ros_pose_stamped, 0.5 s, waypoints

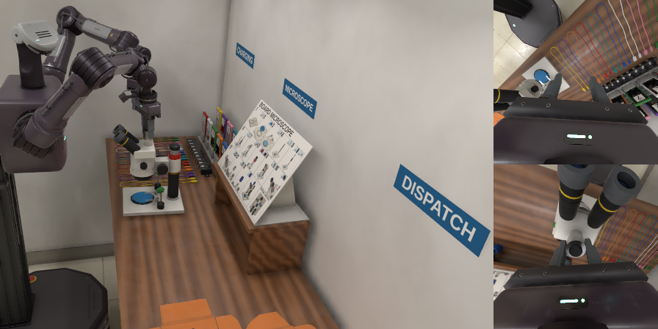R 424 -40 307, 2 0 -100, -35 94 -1, 35. L 417 202 326, -1 0 -100, 67 74 0, 54. Base. Camera 256 -1502 942, 33 83 -45, 94 -31 11
right_pose: {position: {x: 0.4238, y: -0.0398, z: 0.3075}, orientation: {x: -0.177, y: 0.984, z: -0.004, w: 0.011}}
right_gripper: {position: 0.0345}
left_pose: {position: {x: 0.4174, y: 0.2020, z: 0.3262}, orientation: {x: -0.361, y: -0.932, z: 0.001, w: 0.004}}
left_gripper: {position: 0.0540}
base: {forward: 0.0000, left: 0.0000, turn_left: 0.000}

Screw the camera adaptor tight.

right_pose: {position: {x: 0.4239, y: -0.0405, z: 0.3073}, orientation: {x: -0.228, y: 0.974, z: -0.006, w: 0.013}}
right_gripper: {position: 0.0446}
left_pose: {position: {x: 0.4177, y: 0.2017, z: 0.3259}, orientation: {x: -0.361, y: -0.932, z: 0.000, w: 0.004}}
